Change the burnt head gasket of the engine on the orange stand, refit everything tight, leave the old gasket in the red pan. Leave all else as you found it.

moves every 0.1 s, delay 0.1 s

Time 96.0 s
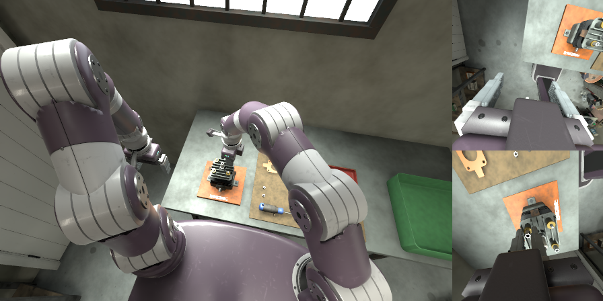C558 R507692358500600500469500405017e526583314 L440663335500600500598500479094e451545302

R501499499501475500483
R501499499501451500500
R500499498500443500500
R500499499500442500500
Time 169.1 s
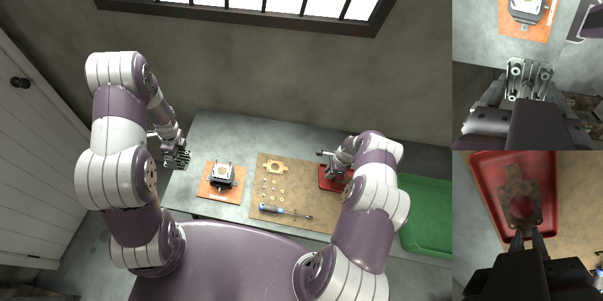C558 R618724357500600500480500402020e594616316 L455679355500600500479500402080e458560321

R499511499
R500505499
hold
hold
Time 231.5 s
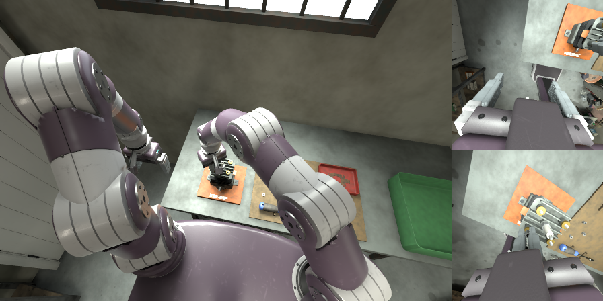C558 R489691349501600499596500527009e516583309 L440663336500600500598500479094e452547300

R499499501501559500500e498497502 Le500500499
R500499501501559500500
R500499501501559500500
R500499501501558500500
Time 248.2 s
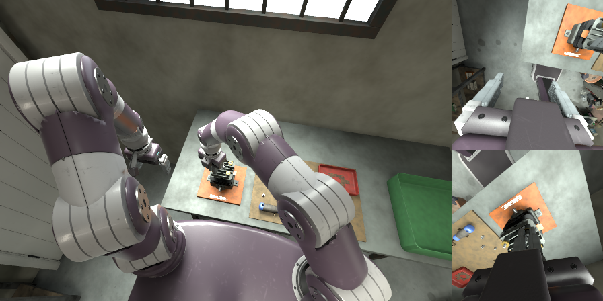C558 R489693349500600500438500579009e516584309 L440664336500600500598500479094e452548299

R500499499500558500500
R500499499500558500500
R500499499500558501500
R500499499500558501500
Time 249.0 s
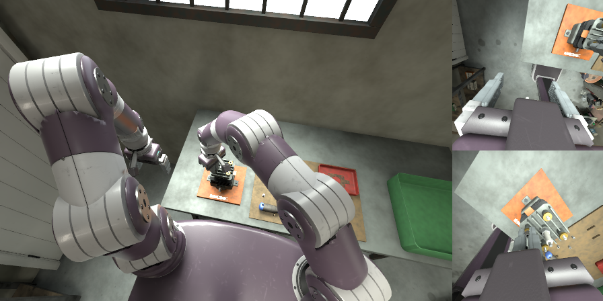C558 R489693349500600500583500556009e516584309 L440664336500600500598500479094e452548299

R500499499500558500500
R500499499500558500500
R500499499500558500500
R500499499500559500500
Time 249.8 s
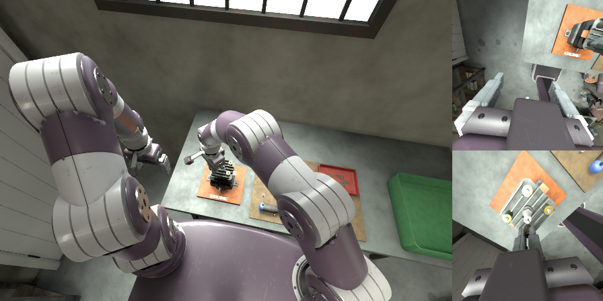C558 R489693349501600500550500414009e516584309 L440664336500600500598500479094e452548299

hold
hold
hold
hold
R501499499500500500511
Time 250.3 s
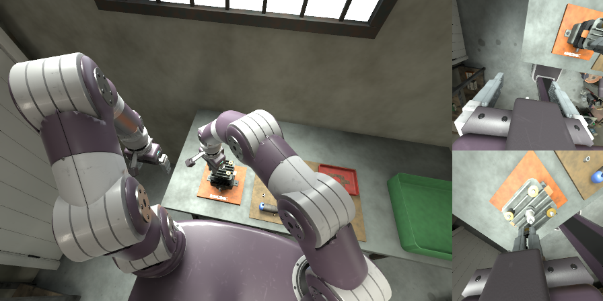C558 R490693349500600500570500429009e516584309 L440664336500600500598500479094e452548299

hold
hold
hold
R500496498
R500487498500499500500
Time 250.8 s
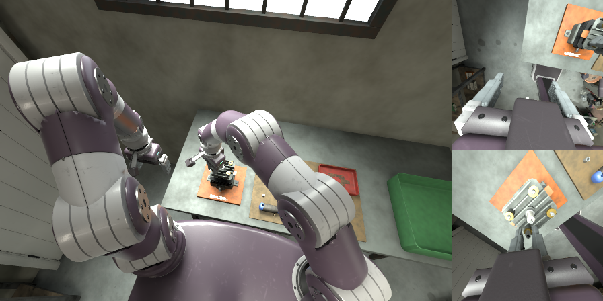C558 R490693349500600500570500429020e516584309 L440664336500600500598500479094e452548299

R503477498500491500500
R510471497500473500500
R520472494500457500500
R535484490500449500500
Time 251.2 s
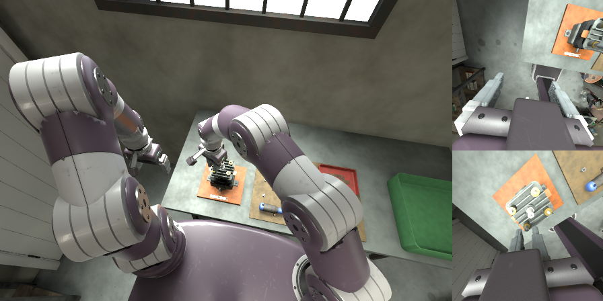C558 R493682348500600500591500459020e520574306 L440664336500600500598500479094e452548299

R546498487500446500500
R549509487500446499500
R547516487500447499500
R544524488500446499500
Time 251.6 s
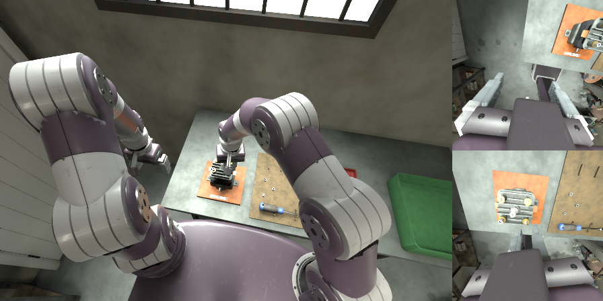C558 R510683344499600501596500528020e530569306 L440664336500600500598500479094e452548300

R541530488500447499500
R540534488500447499500
R541534489500446499500
R541534489501446499500
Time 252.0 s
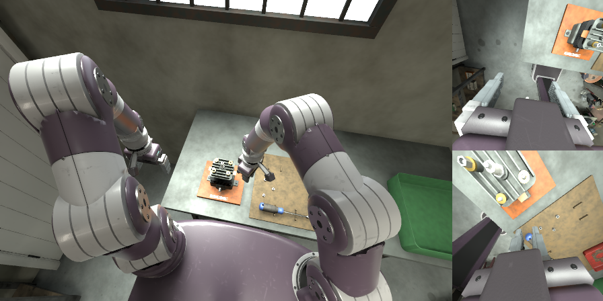C558 R528696339499600500547501588020e538576311 L440664336500600500598500479094e452548299

R539535489501447499500
R532538490501447499500
R523538493500451499500
R512532496500461500500
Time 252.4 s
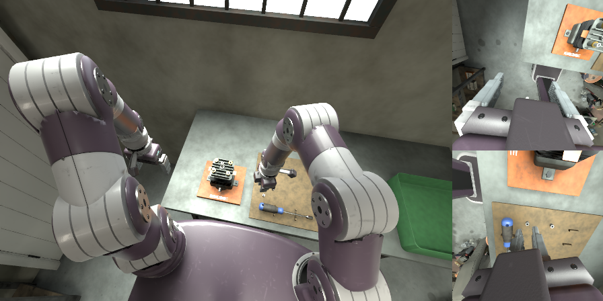C558 R542712335500600500471500596020e546589317 L440664336500600500598500479094e452548299

R504524498501473500500
R501512499501487500500
hold
R501500498
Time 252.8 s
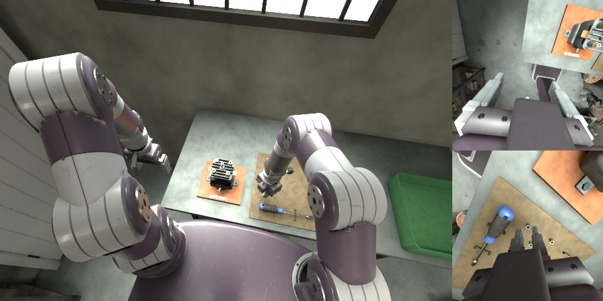C558 R544721335500600500441500581020e546595318 L440664336500600500598500479094e452548299

hold
hold
R501510501501500499500
R502520502
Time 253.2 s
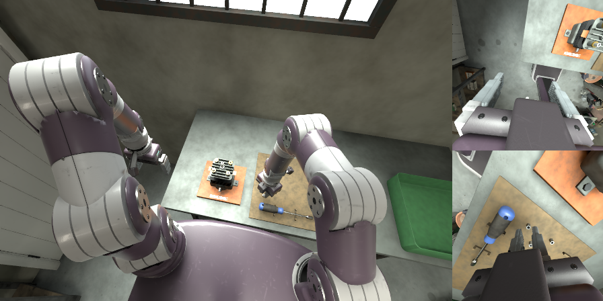C558 R544721335500600500441500581020e546596319 L440664336500600500598500479094e452548299

R501521501
R501516500
R501509499
hold
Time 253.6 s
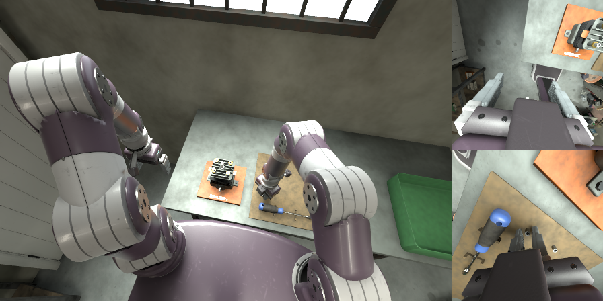C558 R544730336501600500441500581020e546604320 L440664336500600500598500479094e452548299

hold
hold
R500499499500500500480
hold
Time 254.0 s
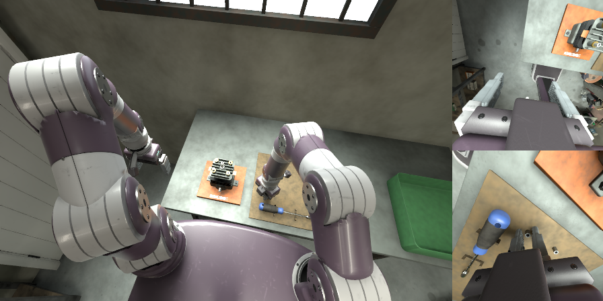C558 R545730336501600500441500581017e546604320 L440664336500600500598500479094e452548299

hold
hold
R501498499500499500500
R501490498500498501500
R500479499500496501500
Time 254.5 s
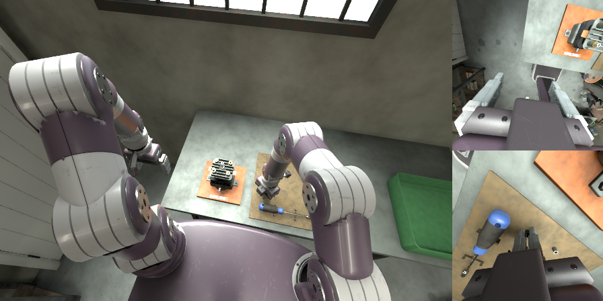C558 R545729335500600500440500580009e546602320 L440664336500600500598500479094e452548299

R497466501500489500500
R493457503499482500500
R486455507499479500500
R479456511499478500500
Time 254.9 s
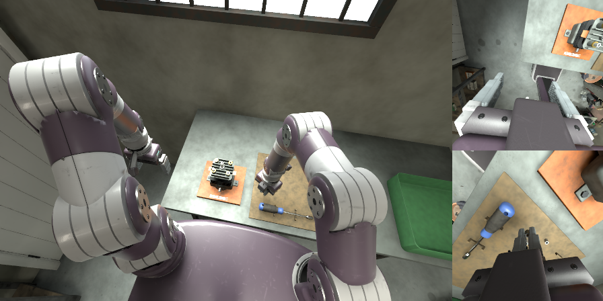C558 R541712338500600500423500564009e544587317 L440664336500600500598500479094e452548299

R475458514499477500500
R473458515500477500500
R472460515500477500500
R470462517499476500500
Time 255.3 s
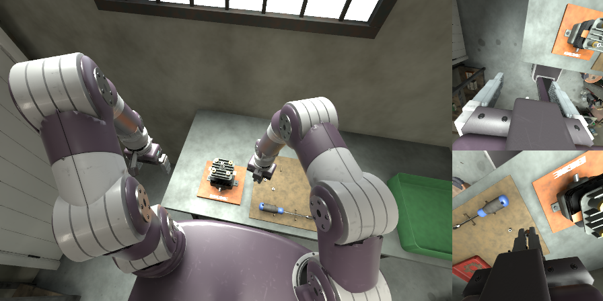C558 R532696343500600501408500539009e538575311 L440664336500600500598500479094e452548299

R466471520499476501500
R461481523500476501500
R458490524500477501500
R460497523500479500500
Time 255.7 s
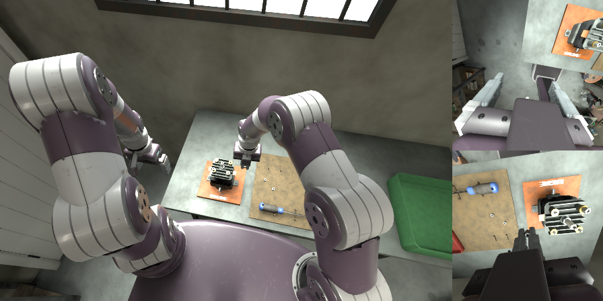C558 R516685353500600499400500504009e531575311 L440664336500600500598500479094e452548300

R474507515501485501500
R489513506501491501500
R498509501
R500503499
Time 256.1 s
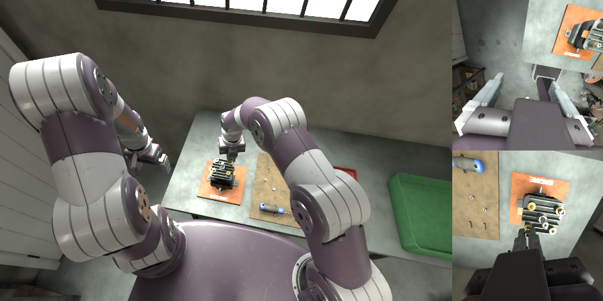C558 R507689358500600499401500485009e527581313 L440664336500600500598500479094e452548299

hold
hold
R501499499
hold
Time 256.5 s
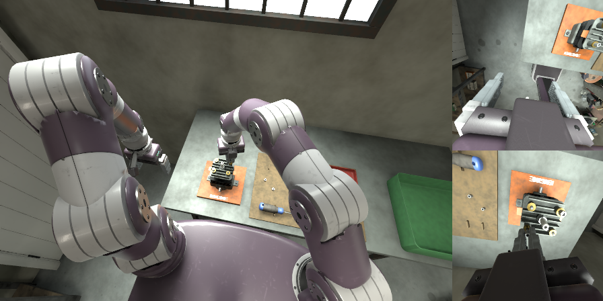C558 R506689358500600500401500485009e526581313 L440664336500600500598500479094e452548299

R502501500
R501503499
R501504499
R501505499
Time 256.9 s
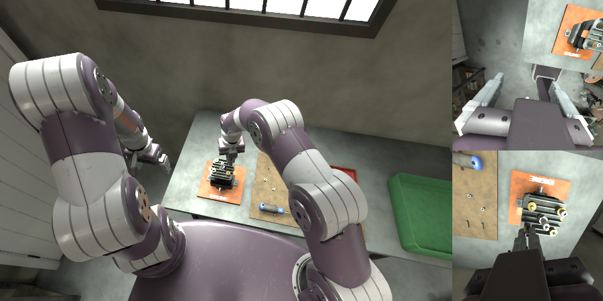C558 R506690358500600500401500485009e526582314 L440664336500600500598500479094e452548299

R501505499
R501502499501500500500
hold
hold
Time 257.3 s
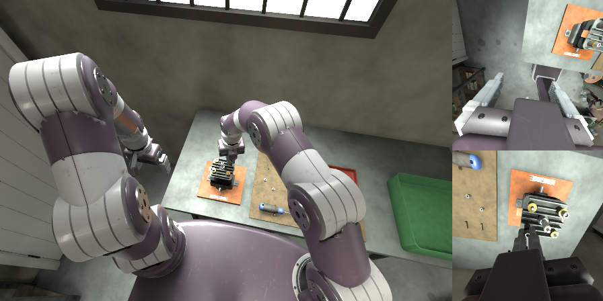C558 R507692358500600500401500485009e526583314 L440664336500600500598500479094e452548299

R501501499500524500500
R501501499500549500500
R500501499500559500500
R500500499500560500500
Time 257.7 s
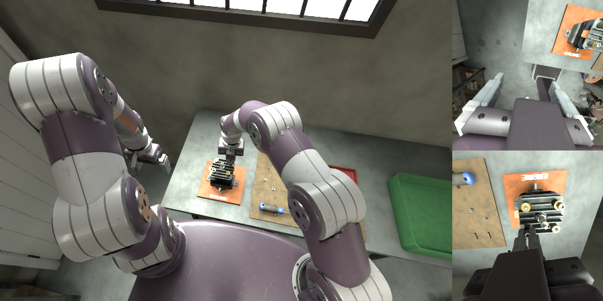C558 R507692359500600500405500530009e526583314 L440664336500600500598500479094e452548300

R500500499500559500500
R500500499500559500500
R500500499501560500500
R499500499501560500500
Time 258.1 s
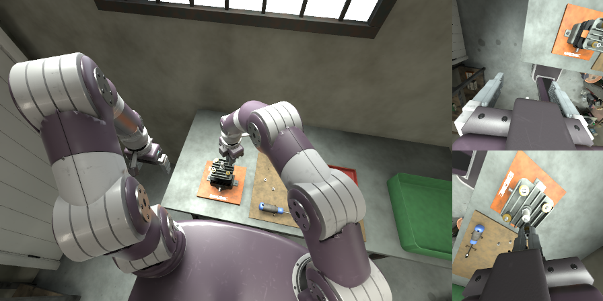C558 R507692358500600500463500593009e526583314 L440664336500600500598500479094e452548300

R499500499500560500500
R499500500500560501500
R499500500501560501500
R499500500501560500500
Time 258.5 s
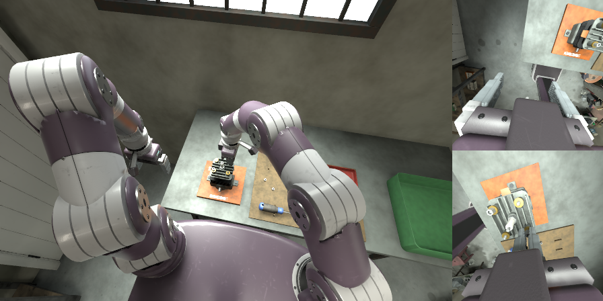C558 R507692358500600499549500587009e526583314 L440664336500600500598500479094e452548300

R499500500500560501500
R500500501501560501500
R500500501501560500500
R500500501501560500500
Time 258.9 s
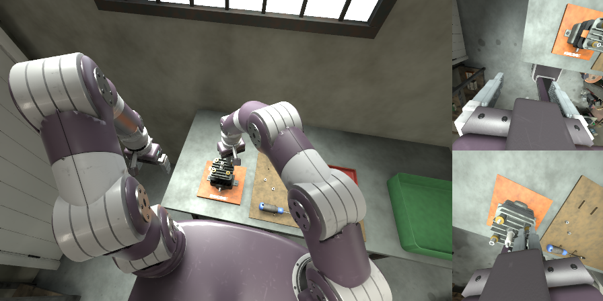C558 R507692358500600500599500517009e526583314 L440664336500600500598500479094e452548300

R500500501501560500500
R500500501501560501500
R501500501501560501500
R501500501501560500500
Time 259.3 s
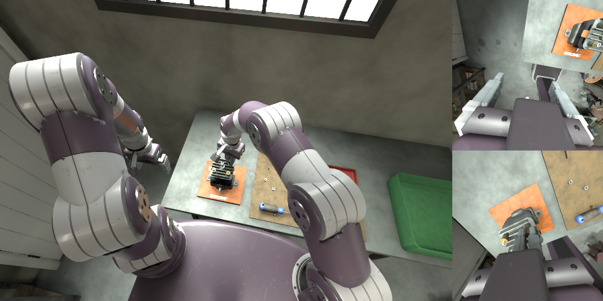C558 R506692358500600500575500434009e526583314 L440664336500600500598500479094e452548300

R501499501500560500500
R501499500500560500500
R501499500501560500500
R501499500501559500500
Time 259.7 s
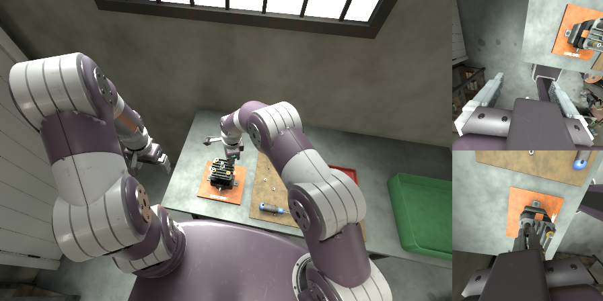C558 R507692358500600499496499400009e526583314 L440664336500600500598500479094e452548300

R501499500500559500500
R501499499500555500500
R501499499501535500500
hold
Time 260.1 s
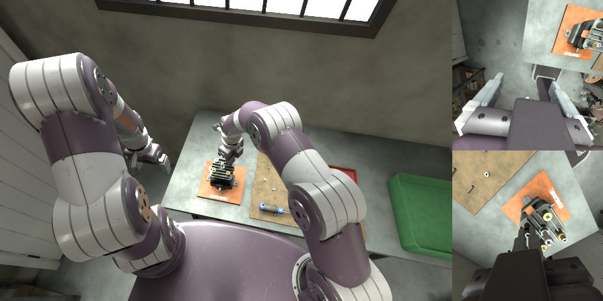C558 R507692358500600500424500435009e526583314 L440664336500600500598500479094e452548299

R501499499500502500500
hold
hold
R501499499500475500510
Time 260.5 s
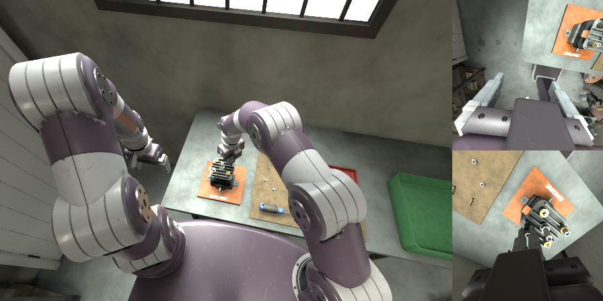C558 R507692358500600500421500439009e526583314 L440664336500600500598500479094e452548299

R501499499500451500508
R501499499500442500500
R501499498500442500500
R501499498500442500500
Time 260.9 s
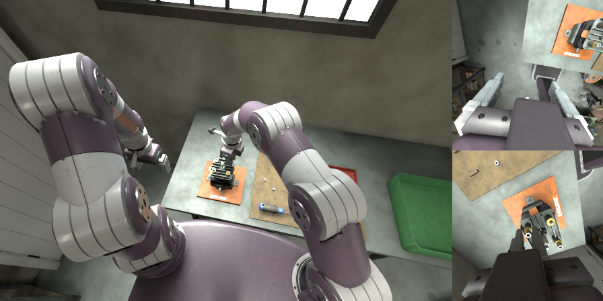C558 R507692358500600500477500403019e526583314 L440664336500600500598500479094e452548299

R501499499500442500500
R501499499500442500500
R501500499500442500500
R501500499500442500500
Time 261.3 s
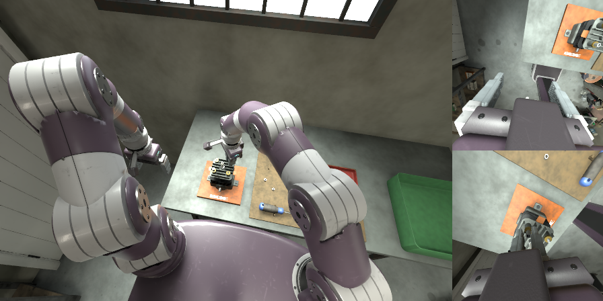C558 R507692358500600500560500420017e526583314 L440664336500600500598500479094e452548299

R501499498500442500500
R501499498500441500500
R501499499500442500500
R501499499500442500500
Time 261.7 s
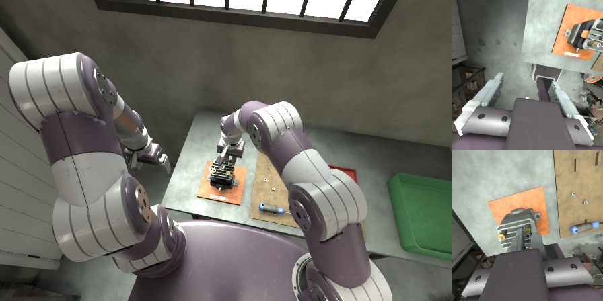C558 R507692358500600500600500495017e526583314 L440664336500600500598500479094e452548299

R500499499500442500500
R500499499500442500500
R501499499500442500500
R501499498500442500500
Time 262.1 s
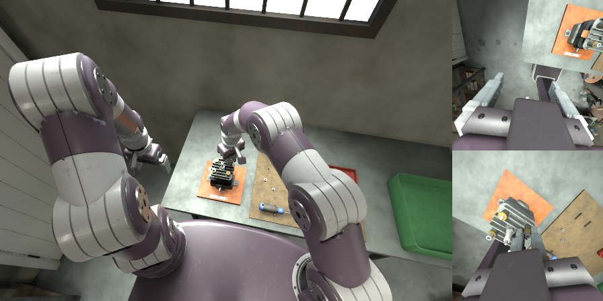C558 R507692358500600500569500573017e526583314 L440664336500600500598500479094e452548299

R501499498500442500500
R501499499501441500500
R501499499501441500500
R501499499500442500500
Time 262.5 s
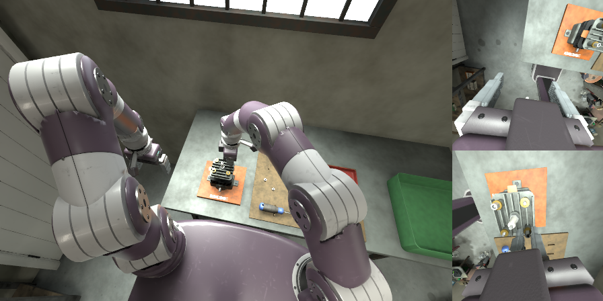C558 R507692358500600500488500599017e526583314 L440664336500600500598500479094e452548299

R501499499500442500500
R501499499501442500500
R501499499501446500500
R501499499500466500500
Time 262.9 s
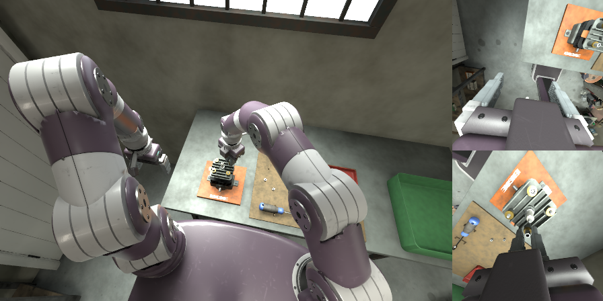C558 R507692358500600500417500555017e526583314 L440664336500600500598500479094e452548299

R501499499500488500500
hold
hold
R500499499500524500483
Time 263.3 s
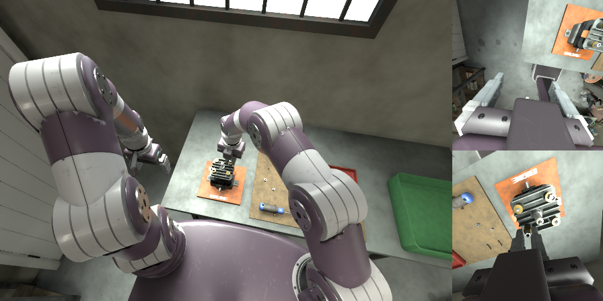C558 R507692358500600500407500538017e527583314 L440664336500600500598500479094e452548299

R500499499500548500500
R501500498500558500500
R500500499500559500500
R500500499500559500500
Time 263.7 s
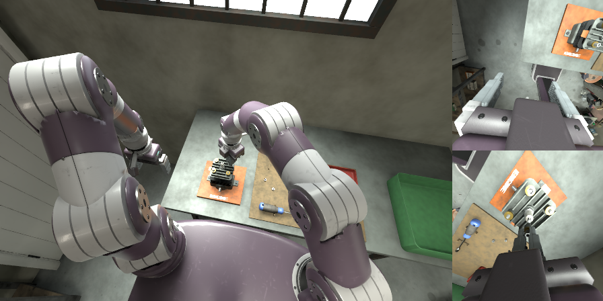C558 R507692358500600500461500592010e526583314 L440664336500600500598500479094e452548299

R500500499500558500500
R500500499500558500500
R500500500501558500500
R500500500501559500500
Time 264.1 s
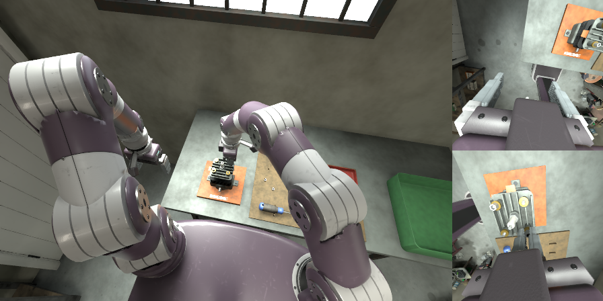C558 R507692358501600499535500594010e526584314 L440664336500600500598500479094e452548300

R500500500500559501500
R500500500500558501500
R501500500500558500500
R501500500501558500500
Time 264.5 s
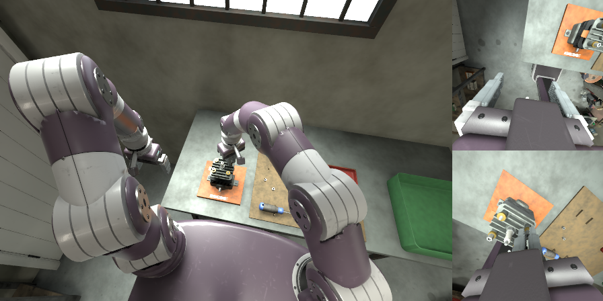C558 R507692358500600499595500532009e526584314 L440664336500600500598500479094e452548300

R501500500501558500500
R501500500500559500500
R501500500500559501500
R501500500501558500500
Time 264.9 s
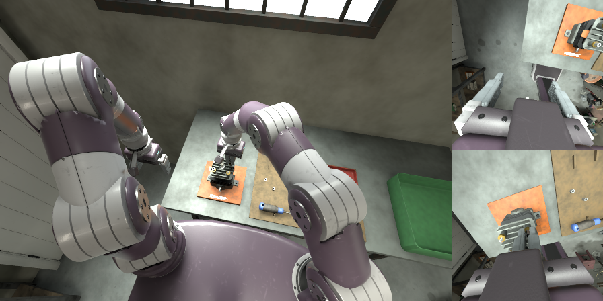C558 R507692358500600499585499448009e527584314 L440664336500600500598500479094e452548300

R501500500501558500500
R501500500501558500500
R501500500500558500500
R501500500500559500500
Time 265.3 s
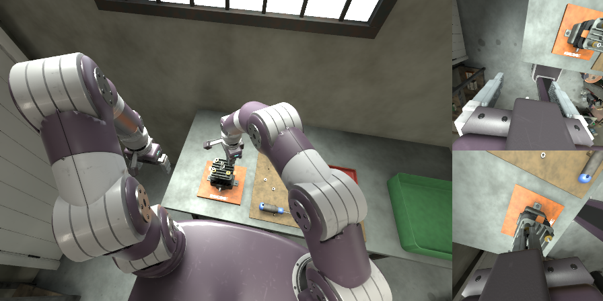C558 R507692358500600500516499401009e527584314 L440664336500600500598500479094e452548300

R501500500501558500500
R501500500501558500500
R501500500501554500500
R501500500501534500500
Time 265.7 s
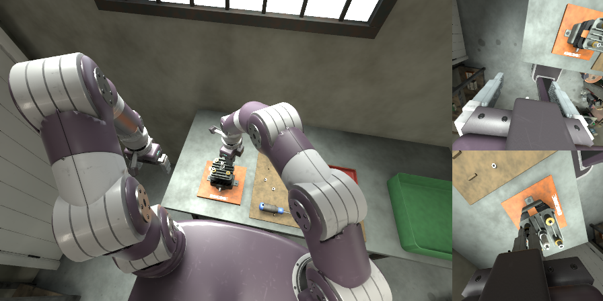C558 R507692358500600499435499424009e527584314 L440664336500600500598500479094e452548300

R501500499501512500500
hold
hold
R501500499500476500510
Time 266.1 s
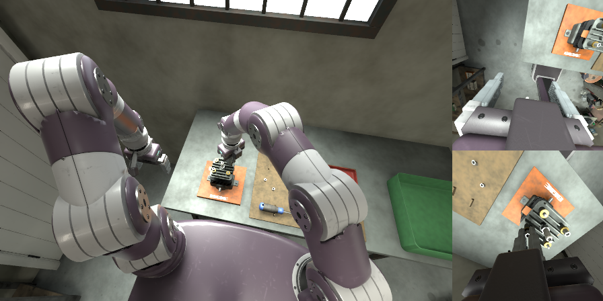C558 R507692358500600500421500439009e527583314 L440664336500600500598500479094e452548300

R501500499500451500508
R501499499500442500500
R501499499500442500500
R500499499500442500500
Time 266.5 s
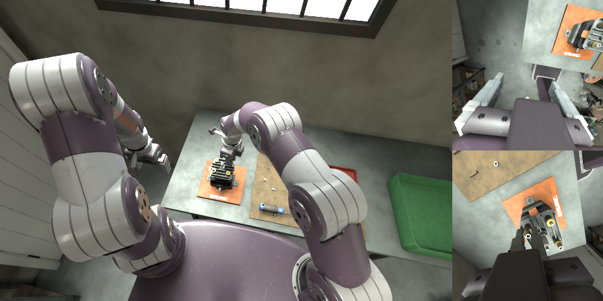C558 R507692358500600500476500403017e526584314 L440664336500600500598500479094e452548299

R500499499500442500500
R501499499500442500500
R501499499500442500500
R501499499500442501500
